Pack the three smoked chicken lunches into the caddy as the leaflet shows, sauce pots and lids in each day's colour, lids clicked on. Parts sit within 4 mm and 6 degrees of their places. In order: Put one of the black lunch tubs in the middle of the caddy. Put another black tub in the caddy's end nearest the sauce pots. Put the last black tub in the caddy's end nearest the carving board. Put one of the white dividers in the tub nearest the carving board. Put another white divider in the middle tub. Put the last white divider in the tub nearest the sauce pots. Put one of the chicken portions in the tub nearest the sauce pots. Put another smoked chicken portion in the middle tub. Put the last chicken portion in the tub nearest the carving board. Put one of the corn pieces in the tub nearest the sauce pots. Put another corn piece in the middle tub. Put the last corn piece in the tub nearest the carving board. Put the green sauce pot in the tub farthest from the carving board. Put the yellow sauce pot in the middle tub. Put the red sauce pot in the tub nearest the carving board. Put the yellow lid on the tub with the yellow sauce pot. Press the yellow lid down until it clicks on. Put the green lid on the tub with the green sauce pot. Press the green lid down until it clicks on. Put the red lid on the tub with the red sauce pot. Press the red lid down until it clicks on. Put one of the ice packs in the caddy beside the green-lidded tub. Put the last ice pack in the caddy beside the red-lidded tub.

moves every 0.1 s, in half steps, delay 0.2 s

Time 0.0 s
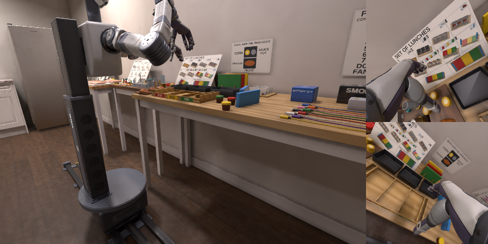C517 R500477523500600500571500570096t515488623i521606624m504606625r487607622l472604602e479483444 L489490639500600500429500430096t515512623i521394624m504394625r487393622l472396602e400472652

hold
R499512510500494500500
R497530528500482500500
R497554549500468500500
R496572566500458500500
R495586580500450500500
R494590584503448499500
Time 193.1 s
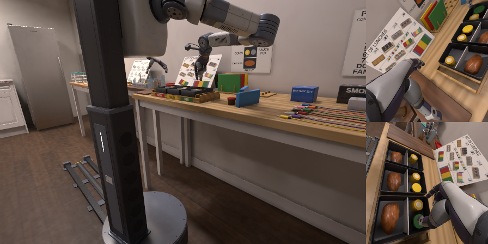C517 R528520538501600499469501595035t515512624i515581625m507543573r490541564l479539557e583469448 L454512604500600500404500473096t515524616i521382617m504382618r488381614l472385595e354454569

R562516418500436503500m500500501
R563516414498434501500l500501501
R565516410498432501500
R565518407498430501500
R567518409498430501500e495484470
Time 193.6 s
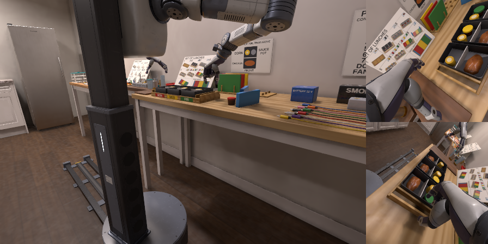C517 R543524516501600500423501563036t515512624i515582625m507543574r490540566l479539559e584460426 L454512604500600500404500473096t515524616i521382617m504382618r488381614l472385595e354454569

R562518415498430501500
R557518425498430501500
R544522438497444500500
R535528452497468500500
R521524469497488500500
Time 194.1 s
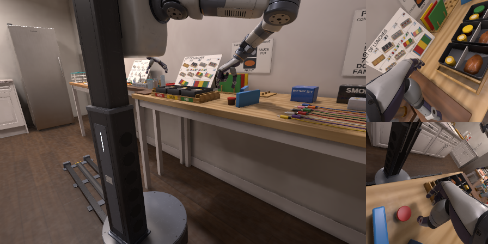C517 R559527494500600501400500507036t515512624i515582625m507543574r490541566l479539559e583457418 L454512604500600500404500473096t515524616i521382617m504382618r488381614l472385595e354455569

hold
R503504497
hold
hold
hold
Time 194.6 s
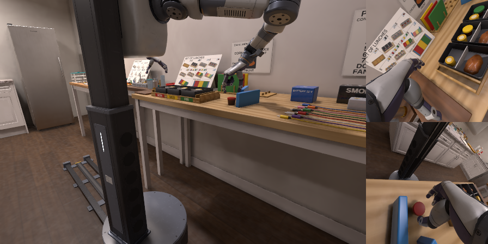C517 R564531487500600500400500493036t515512624i515582625m507543574r490541566l479539559e582457417 L454512604500600500404500473096t515524616i521382617m504382618r488381614l472385595e354455569

R498520501499498498500
R498538501
R498546501
R501540502
R501522502
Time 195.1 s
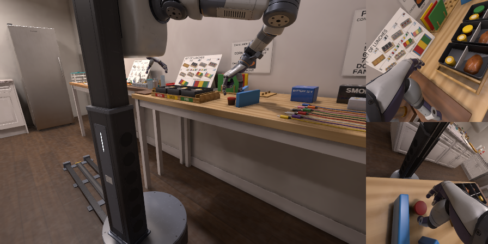C517 R564535487500600500400500492036t515512624i515582625m507543574r490541566l479539559e583459419 L453512604500600500404500473096t515524616i521382617m504382618r488381614l472385595e354455569

R499508498
hold
Rt500505500i500495500
hold
R501500502t500505500i500495500
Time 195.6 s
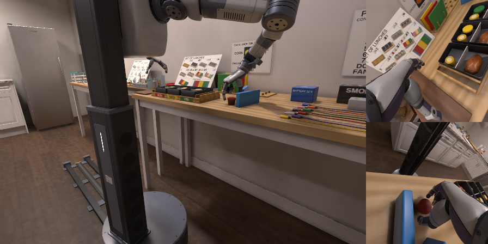C517 R564541487500600500400500492036t515512624i515582625m507543574r490541566l479539559e583461420 L454512604500600500404500473096t515524616i521382617m504382618r488381614l472385595e354455569

Rt500504500i500495500
Rt500504500i500495500
Ri500495500
Rt500499500i500499500
Rt500505499i500494499m500500499r500500499
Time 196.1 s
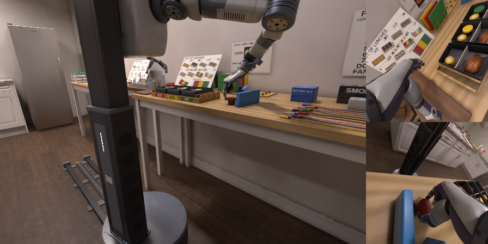C517 R564541487500600500400500492025t515518624i515574626m507543574r490541566l479539559e583461420 L453512604500600500404500473096t515524616i521382617m504382618r488381614l472385595e354455569

Rt501511499i501489498m500500497r500500497l500500498
Rt501515498i502486497
Rm500500497r500500497l501500497
Rt501515497i502485497m500500497r500500497
Rm500500497l501501498
Rm500500497r500500497l500500498
Rm500500497l500500498
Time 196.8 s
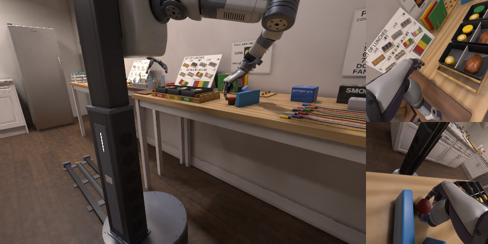C517 R564541487500600500400500492023t515520624i516572625m507543570r490540562l479539556e583461420 L453512604500600500404500473096t515524616i521382617m504382618r488381614l472385595e354455569

R495486507500502500500m500500497r500500497l500500498
R484462519500504500500
R469442540500518500500i501484496m500500497r500501498l500501498
R448436563500542500500e505482506
R434438583500558500500
